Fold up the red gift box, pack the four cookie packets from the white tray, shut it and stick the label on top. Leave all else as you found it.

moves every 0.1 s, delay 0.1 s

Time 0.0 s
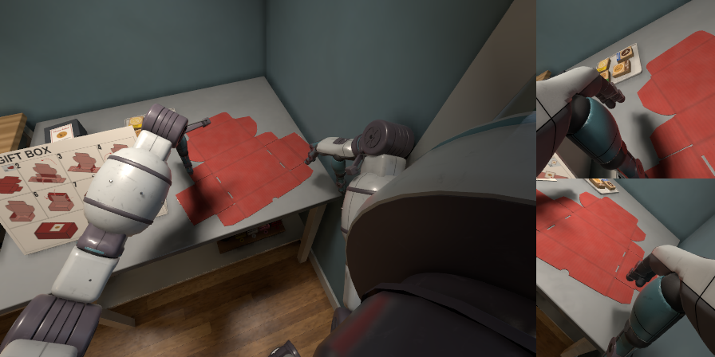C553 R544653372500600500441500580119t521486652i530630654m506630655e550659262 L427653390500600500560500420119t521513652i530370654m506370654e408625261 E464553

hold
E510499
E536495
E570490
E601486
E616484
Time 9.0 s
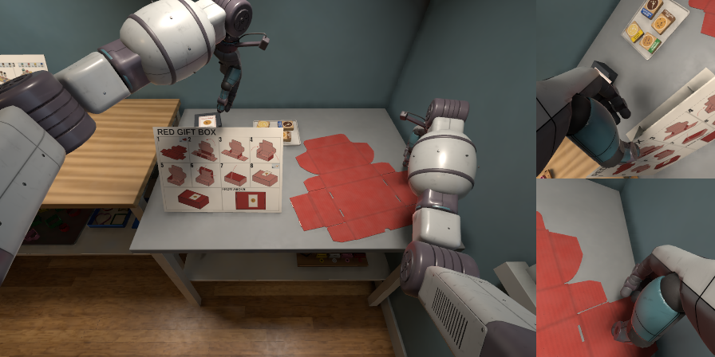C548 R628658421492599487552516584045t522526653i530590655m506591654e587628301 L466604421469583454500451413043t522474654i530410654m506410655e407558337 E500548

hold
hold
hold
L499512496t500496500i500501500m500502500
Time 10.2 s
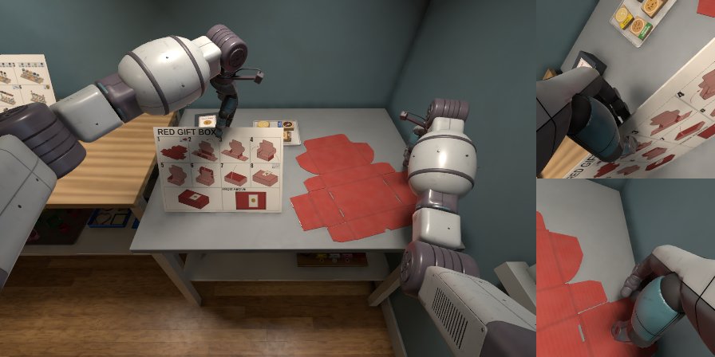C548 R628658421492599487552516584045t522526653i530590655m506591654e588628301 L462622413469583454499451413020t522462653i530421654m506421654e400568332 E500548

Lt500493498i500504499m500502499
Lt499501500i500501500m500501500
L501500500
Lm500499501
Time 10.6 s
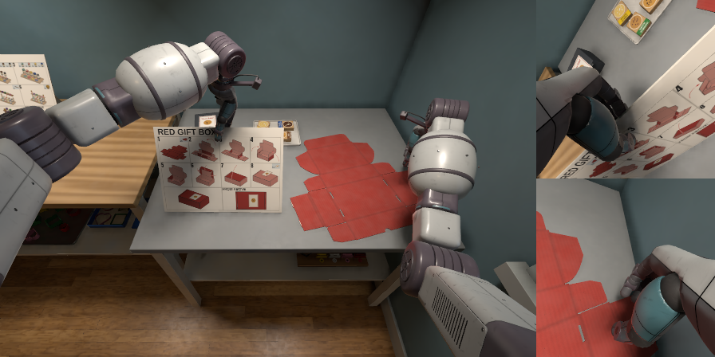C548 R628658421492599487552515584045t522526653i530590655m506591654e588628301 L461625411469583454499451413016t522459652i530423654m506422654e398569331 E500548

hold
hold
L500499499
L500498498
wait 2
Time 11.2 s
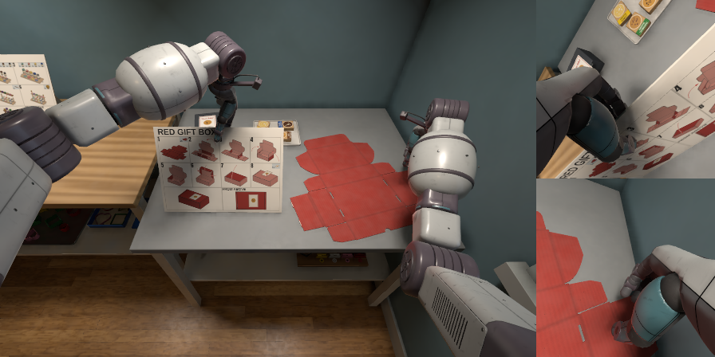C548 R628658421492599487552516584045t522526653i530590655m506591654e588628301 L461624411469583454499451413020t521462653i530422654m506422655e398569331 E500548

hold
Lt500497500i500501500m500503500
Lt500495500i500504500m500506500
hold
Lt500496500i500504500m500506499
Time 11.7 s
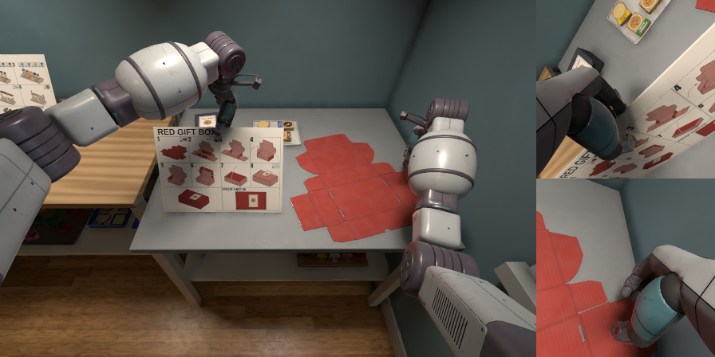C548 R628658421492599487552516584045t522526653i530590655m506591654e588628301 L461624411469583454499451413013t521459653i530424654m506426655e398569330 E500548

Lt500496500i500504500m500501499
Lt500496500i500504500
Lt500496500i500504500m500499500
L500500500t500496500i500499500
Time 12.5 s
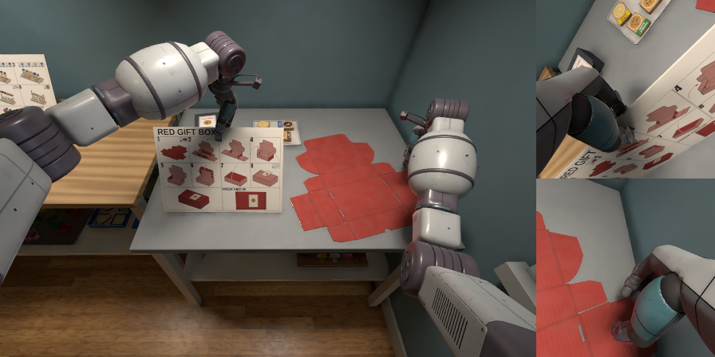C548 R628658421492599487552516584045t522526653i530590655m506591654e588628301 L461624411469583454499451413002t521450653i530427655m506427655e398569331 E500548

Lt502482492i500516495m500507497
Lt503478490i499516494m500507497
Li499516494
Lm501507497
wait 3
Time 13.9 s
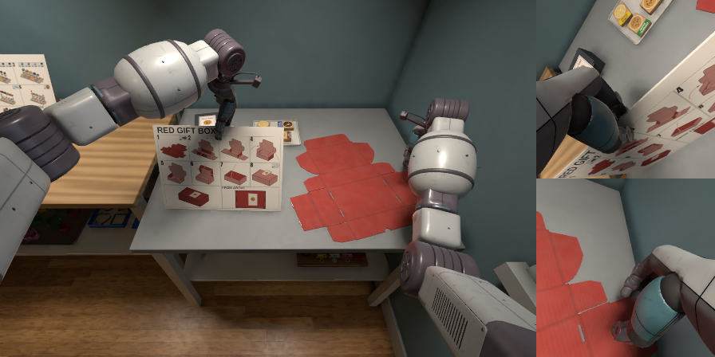C548 R628658421492599487552516584045t522526653i530590655m506591654e588628301 L461623411469583454499451413000t522448652i530431654m506430653e398569330 E500548

L501498500
hold
hold
L500485500
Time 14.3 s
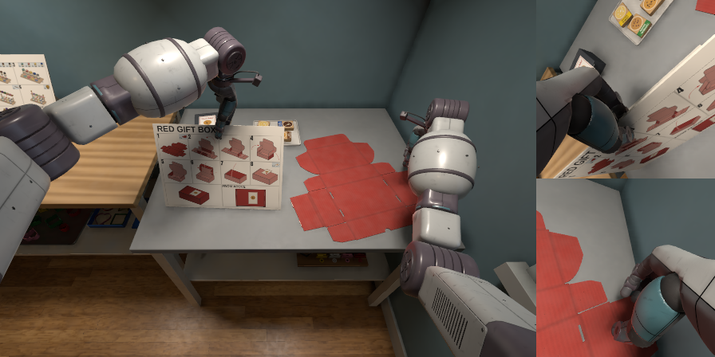C548 R628658421492599487552516584045t522526653i530590655m506591654e588628301 L461622411469583454499451413000t522448652i530431654m506430653e398568331 E500548

L500471500
L500462500
L500464499
L497464500e499481503
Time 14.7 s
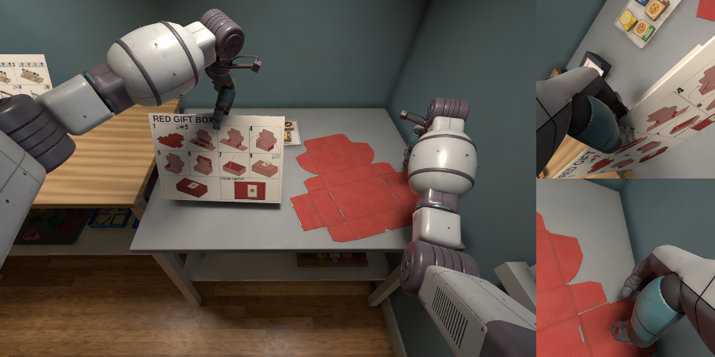C548 R628658422492599487552515584045t522526653i530590655m506591654e588628302 L461611411469583454499452412000t522448652i530431654m506430653e397565331 E500548

L492463501e496479502
L480466501499499501500
L469473500499498500500
L457483501
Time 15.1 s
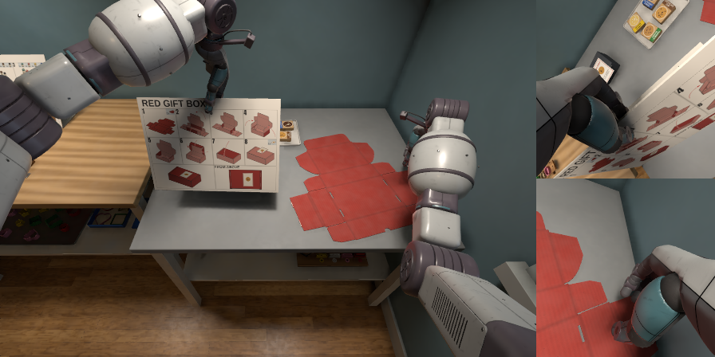C548 R628658421492599487552516584045t522526653i530590655m506591654e587628301 L456598411469583454500451413000t522448652i530431654m506430653e395557332 E500548

L449490502500498500500
L445498502
L446499502499498500500e472495483
L447499502499498500500i499516493m500505498e474494483
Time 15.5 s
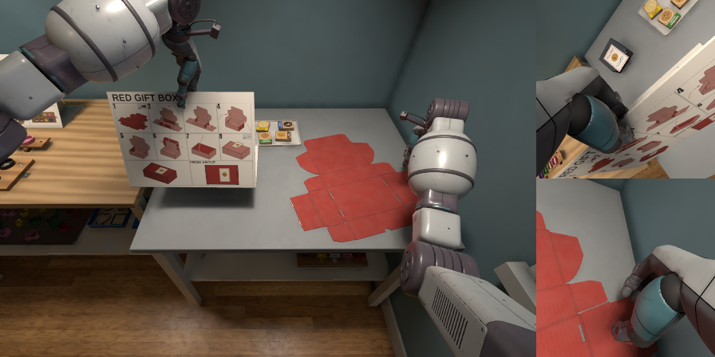C548 R628658421492599487552516584045t522526653i530590655m506591654e588628301 L436594411470583453501451413000t522448652i530431654m506430653e385555326 E500548

L447498503500498501500e476495483
L446500502500498501500e477498483
L446500502500498500500e478498484
L445499502500498500500e480497484
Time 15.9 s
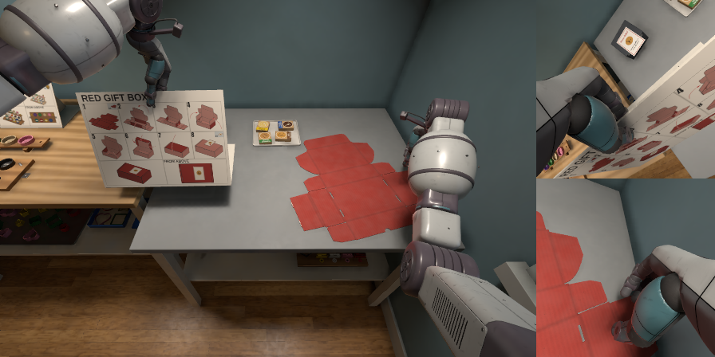C548 R628658421492599487552516584045t522526653i530590655m506591654e588628301 L414594412471583452504451413000t521449652i529431654m506430653e375554319 E500548

L446498502500498500500e482496485
L446498502e484496486
L447500501500498500500e486497487
L446499501500498501500e487496488
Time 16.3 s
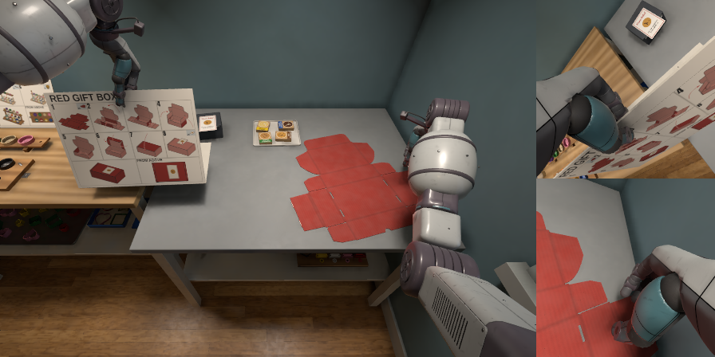C548 R628658421492599487552516584045t522526653i530590655m506591654e588628301 L392594413473583451506451413000t521448652i529431654m506430653e367552313 E500548

L446498502500498501500e489495489
L446501502e491496492
L446500502500498500500e492496493
L446497503e494495494
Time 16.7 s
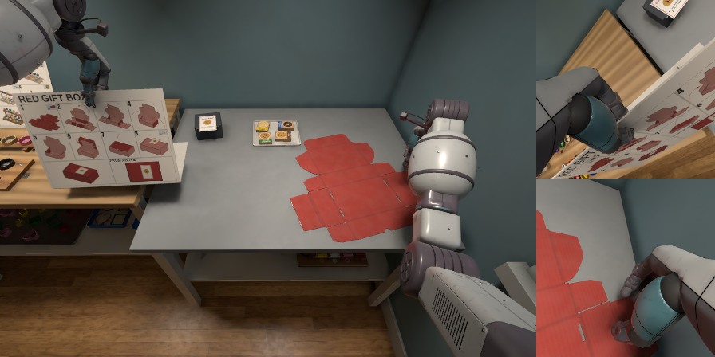C548 R628658421492599487552516584045t522526653i530590655m506591654e588629301 L370595413474583450509451413000t521448652i529431654m506430653e363551309 E500548

L446498502500498501500e497495495
L449501501500498501500e499496498
L453502501e500496500
L463507501
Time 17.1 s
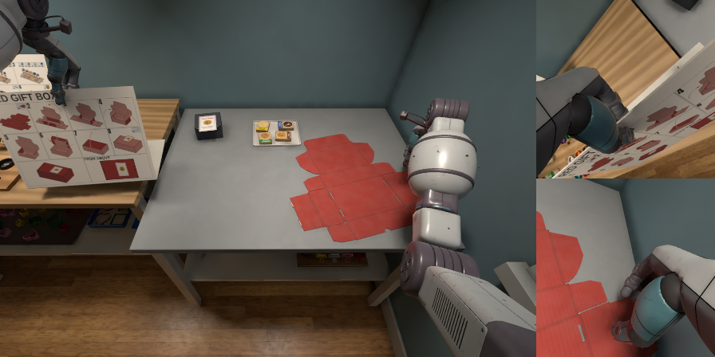C548 R628658421492599487552515584045t522526653i530590655m506591654e588628301 L348594414476583450512451414000t521449652i529431654m506430653e361549307 E500548

L475511501500500501500
L489508501
L497502501
L501499500500500500500
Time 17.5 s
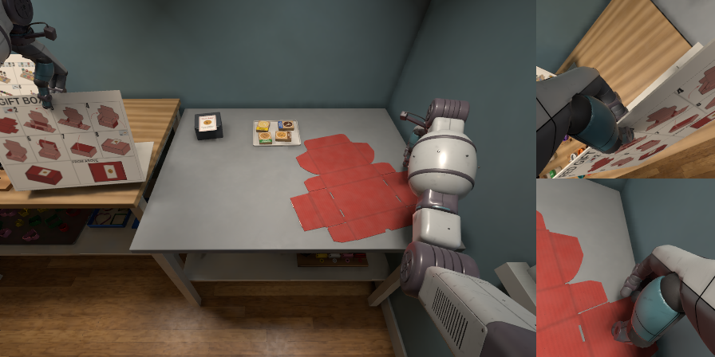C548 R628658421492599487552515584045t522526653i530590655m506591654e588629301 L339598414476583450512451414000t521449652i529431654m506430653e362549307 E500548

hold
hold
hold
L500507500t502479491
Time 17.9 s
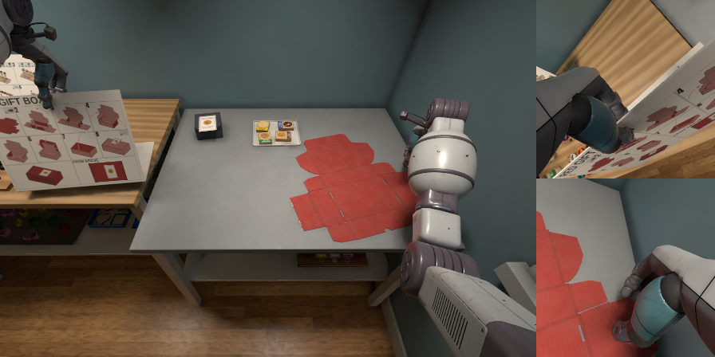C548 R628658421492599487552516584045t522526653i530590655m506591654e588628301 L339598414476583450512451414000t521449652i529431654m506430653e361549308 E500548

L500513500
L500518500
L501515501
L501513501
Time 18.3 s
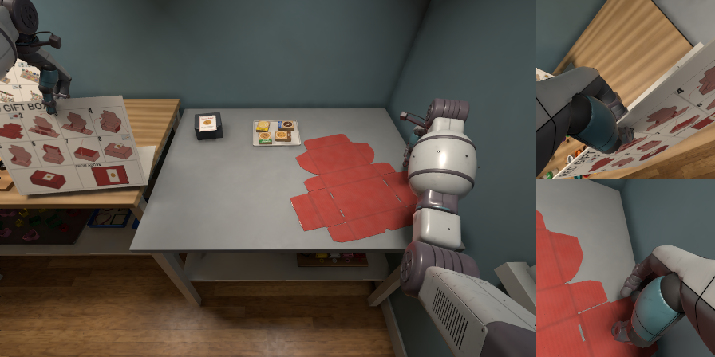C548 R628658421492599487552516584045t522526653i530590655m506591654e588629301 L339603414476583450512451414000t521449652i529431654m506430653e361552307 E500548

L500511502
L500509505
L500506509
L499506511
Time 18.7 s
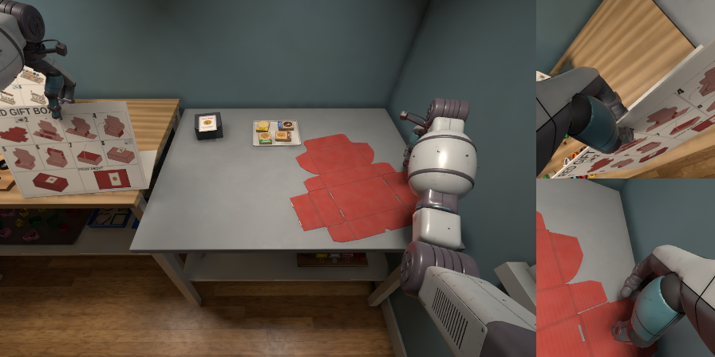C548 R628658421492599487552515584045t522526653i530590655m506591654e588628301 L339608416476583450512451414000t521448652i529431654m506430653e363554309 E500548

L499506512
L499506511
L500505509
hold
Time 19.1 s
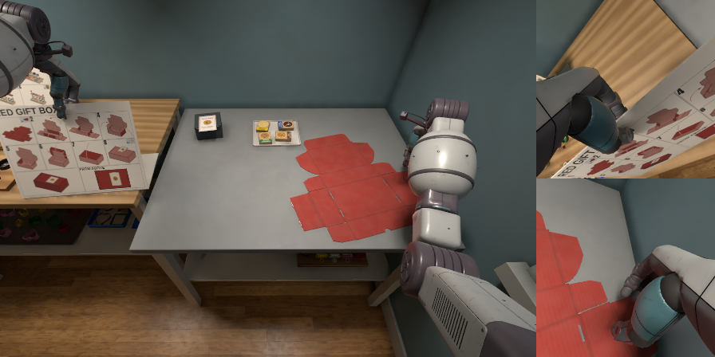C548 R628658421492599487552515584045t522526653i530590655m506591654e588629301 L338610420476583449512451414000t521449652i529432654m506430653e368554314 E500548

L499504502
L499504501
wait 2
L499502501t502489496i501508497m500502499
L499501501t500499500i500499500m500499500
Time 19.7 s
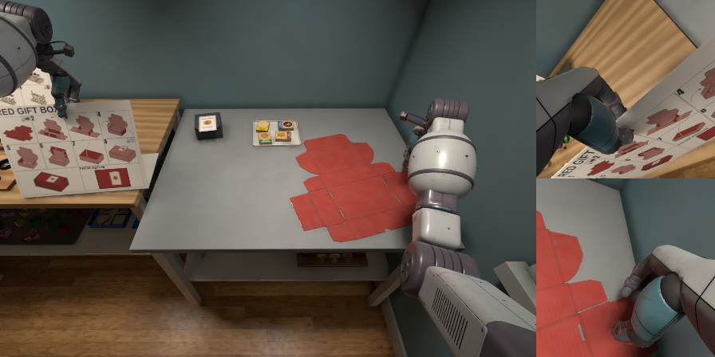C548 R628658421492599487552516584045t522526653i530590655m506591654e587629302 L338610422476583450512451414000t520449652i529432654m506430653e370553316 E500548

L499500501t500501500
Li499499500m500499500
Lt500500499i500499500m500499500
L500499500i500498500m500498500
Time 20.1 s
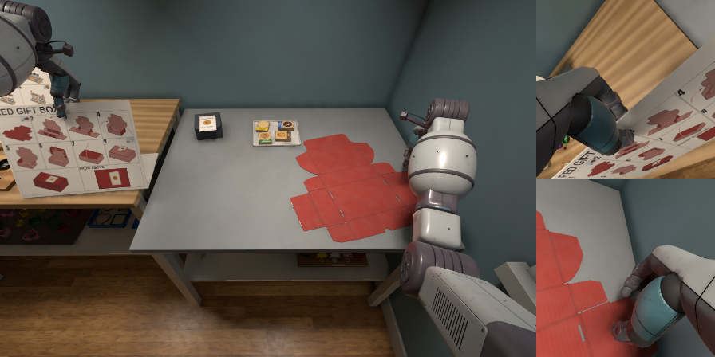C548 R628658421492599487552516584045t522526653i530590655m506591654e588629301 L338610421476583449512451414002t520452653i528431654m506429653e370553316 E500548

L503491505t500504499i500495500m500495500
L506481511t500512500i500491500m500491500
L509475515t501515501i501488501m500488501
L511475515t501514501i501487501m500488501
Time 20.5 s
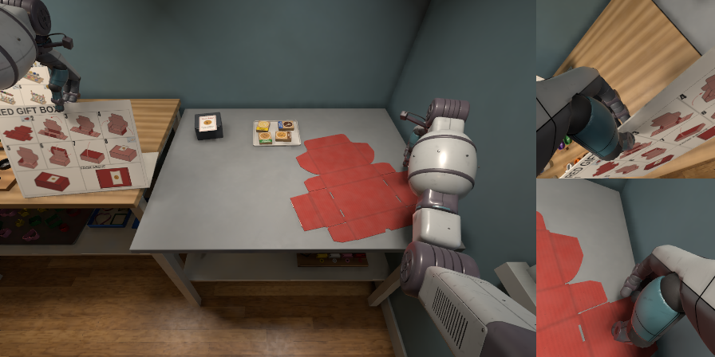C548 R628657421492599487552515584045t522526653i530590655m506591654e588628301 L340605424476583450512451414016t520459652i529423654m506422653e373551318 E500548

L519477513501500500500t501512501i501488501m500488501
L529479511502500499500m500493500e504490503
L542485505503499499500i500497500m500497500e492498494
L552490499503499498500t500502500e486505489
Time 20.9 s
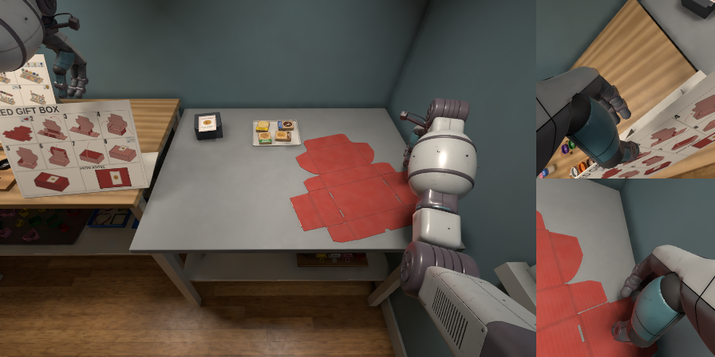C548 R628658421492599487552516584045t522526653i530590655m506591654e588628301 L349596429477584451512453413043t522473653i530410655m506409654e378546322 E500548

L557494496503499498500m500501500e486509489
L558495496503499497500e491508493
L559494497503499497500e496507496
L559495497503499496500e499506498
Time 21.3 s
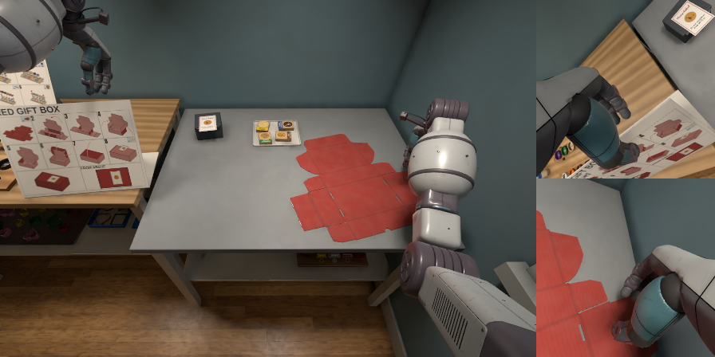C548 R628658421492599487552516584045t522526653i530590655m506591654e588629301 L372593429479587455512457411044t521474653i530410655m506410654e373548319 E500548

L559498495503498496500
L558501494503498497500
L557505492503499497500
L557509491503499497500
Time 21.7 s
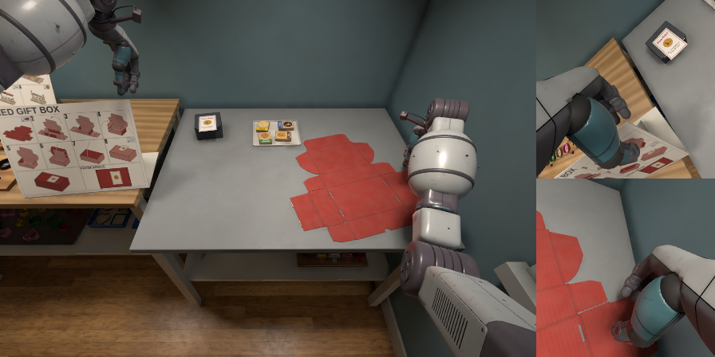C548 R628658421492599487552516584045t522526653i530590655m506591654e588628301 L396593427483590459512461409044t521474653i530410655m506410654e373551318 E500548

L556513489503499497500e503511501
L555516488503499497500e504511501
L553519486503499497500e505513501
L552522485503499497500e507516502
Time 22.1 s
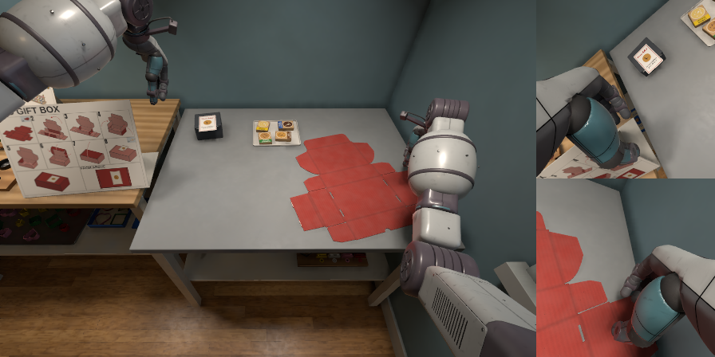C548 R628658421492599487552516584045t522526653i530590655m506591654e588628301 L419598423486592464512465407044t521474653i530410655m506410654e374556318 E500548

L551525484502499498500e507518503
L550526484502499498500e509518503
L550527484502499498500e510519503
L550524484503499497500e512517504
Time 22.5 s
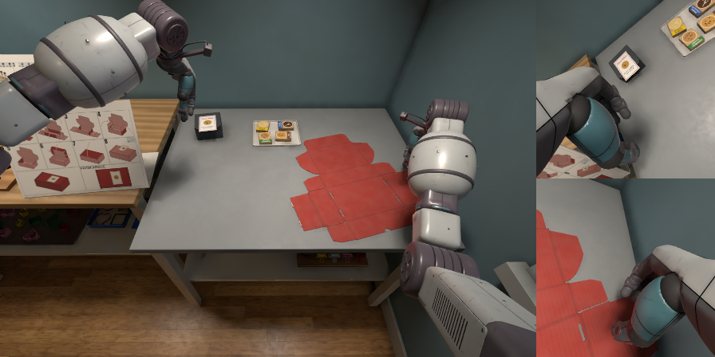C548 R628659421492599487552516584045t522526653i530590655m506591654e588629301 L439608416489594467512468406044t521474653i530410655m506410654e377563319 E500548

L550527483502500497500e513519505
L549528483502500498500e515519505
L550526484503499498500e517518506
L550525484503499498500
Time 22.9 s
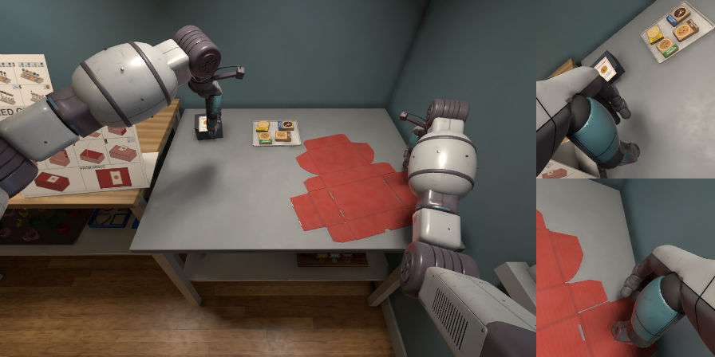C548 R628658421492599487552516584045t522526653i530590655m506591654e588629301 L460619410492595471512472405044t521474653i530410655m506410654e382571321 E500548

L550528483503499498500
L550527483503500498500
L550525484503499498500
L550526484503499498500e526518506
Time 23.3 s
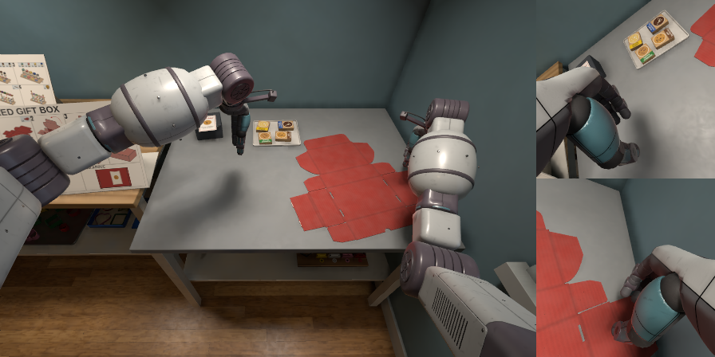C548 R628658421492599487552515584045t522526653i530590655m506591654e588628301 L480629403495597475512476404044t521474653i530410655m506410654e391579324 E500548

L549528483503499498500e527517506
L549527483503500498500e528518505
L550527483503500498500e530520504
L550526483503499498500e532520504
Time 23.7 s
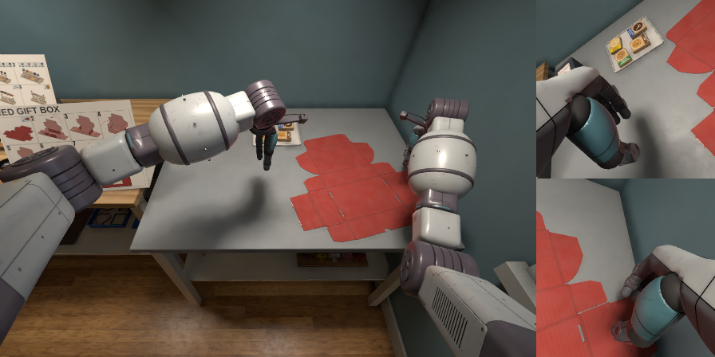C548 R628658422492599487552516584045t522526653i530590655m506591654e588628302 L501641397498598479513479403044t521474653i530410655m506410654e402586326 E500548

L550526484503499498500e533520503
L550527483503499498500e534520502
L550527483503499498500e536520501
L547524484503500498500e534518500
